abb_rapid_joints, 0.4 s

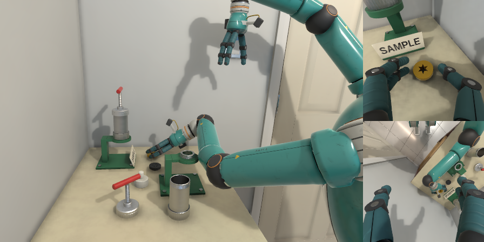R joints 164 35 -112 56 -34 103 138, 477 -10 392, 0 0 -100, 0 100 0, 126, tips 0 -75 146, 12 74 147, -12 74 147. L joints 81 17 -40 67 -8 -92 157, 725 125 26, 69 48 -54, 48 -86 -15, 56, tips 0 37 145, 12 -36 147, -12 -36 147. Torso joints 416. Base. Camera 104 734 400, 60 -75 -27, -77 -63 4
T_ROB_R: MoveAbsJ [163.7,34.8,-112.5,55.9,-34.4,102.8,138.2], vmax, fine, tool0;
T_ROB_R: g_MoveTo 126.1;
T_ROB_R: Set_thumb [0.0,-74.9,145.6];
T_ROB_R: Set_index [11.5,73.6,146.7];
T_ROB_R: Set_middle [-11.5,73.6,146.7];
T_ROB_L: MoveAbsJ [81.0,16.9,-40.1,66.5,-8.4,-92.3,157.4], vmax, fine, tool0;
T_ROB_L: g_MoveTo 56.4;
T_ROB_L: Set_thumb [0.0,37.4,145.5];
T_ROB_L: Set_index [11.5,-36.1,146.7];
T_ROB_L: Set_middle [-11.5,-36.1,146.7];
Set_torso [416.3];
Set_base [0.0,0.0,0.0];

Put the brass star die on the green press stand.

T_ROB_R: MoveAbsJ [163.6,34.4,-112.5,55.3,-34.4,103.0,138.0], vmax, fine, tool0;
T_ROB_L: MoveAbsJ [80.7,16.8,-40.1,65.2,-8.6,-91.0,157.6], vmax, fine, tool0;
T_ROB_L: g_MoveTo 51.9;
T_ROB_L: Set_thumb [0.0,35.3,145.4];
T_ROB_L: Set_index [11.5,-34.4,146.7];
T_ROB_L: Set_middle [-11.5,-34.4,146.7];
Set_base [0.0,-0.2,0.0];
